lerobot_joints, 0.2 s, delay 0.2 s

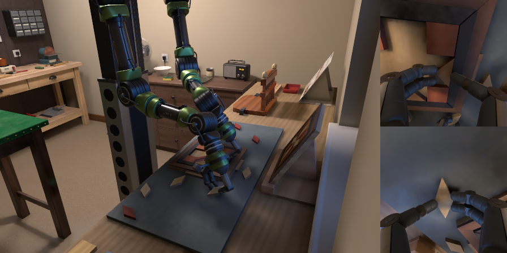R joints 11 3 84 -14 -49 -158, 535 -334 19, 0 0 -100, -88 47 0, 21, tips 0 -19 128, 12 20 130, -12 20 131. L joints -48 19 66 -34 -61 -120, 484 -150 37, 0 0 -100, 100 2 0, 21, tips 0 20 129, 12 -19 131, -12 -19 131. Torso joints 786. Base. Camera 841 -1023 581, -46 80 -39, 87 48 -5
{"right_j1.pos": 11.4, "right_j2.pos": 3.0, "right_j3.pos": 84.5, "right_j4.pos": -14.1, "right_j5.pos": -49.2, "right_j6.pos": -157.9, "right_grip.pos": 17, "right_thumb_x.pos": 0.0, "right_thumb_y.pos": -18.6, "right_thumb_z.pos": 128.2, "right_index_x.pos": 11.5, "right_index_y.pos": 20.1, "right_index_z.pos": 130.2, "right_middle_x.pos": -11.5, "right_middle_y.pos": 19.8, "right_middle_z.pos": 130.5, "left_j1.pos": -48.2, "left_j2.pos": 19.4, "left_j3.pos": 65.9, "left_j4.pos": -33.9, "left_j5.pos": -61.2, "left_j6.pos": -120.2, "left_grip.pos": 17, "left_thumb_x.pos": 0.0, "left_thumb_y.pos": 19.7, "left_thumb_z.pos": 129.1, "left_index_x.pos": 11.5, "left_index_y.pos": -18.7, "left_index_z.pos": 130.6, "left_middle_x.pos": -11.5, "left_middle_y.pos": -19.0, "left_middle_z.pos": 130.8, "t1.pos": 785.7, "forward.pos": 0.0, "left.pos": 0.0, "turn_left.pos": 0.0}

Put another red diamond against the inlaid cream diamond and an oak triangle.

{"right_j1.pos": 11.4, "right_j2.pos": 2.5, "right_j3.pos": 88.7, "right_j4.pos": -13.4, "right_j5.pos": -52.9, "right_j6.pos": -159.0, "right_grip.pos": 5, "right_thumb_x.pos": 0.0, "right_thumb_y.pos": -14.6, "right_thumb_z.pos": 126.7, "right_index_x.pos": 11.5, "right_index_y.pos": 15.8, "right_index_z.pos": 129.3, "right_middle_x.pos": -11.5, "right_middle_y.pos": 15.9, "right_middle_z.pos": 129.3, "left_j1.pos": -47.8, "left_j2.pos": 18.3, "left_j3.pos": 70.3, "left_j4.pos": -33.0, "left_j5.pos": -64.1, "left_j6.pos": -122.2, "left_grip.pos": 17, "left_thumb_x.pos": 0.0, "left_thumb_y.pos": 20.1, "left_thumb_z.pos": 129.6, "left_index_x.pos": 11.5, "left_index_y.pos": -18.9, "left_index_z.pos": 130.6, "left_middle_x.pos": -11.5, "left_middle_y.pos": -19.2, "left_middle_z.pos": 130.8, "t1.pos": 785.6, "forward.pos": -0.1, "left.pos": 0.0, "turn_left.pos": 0.0}
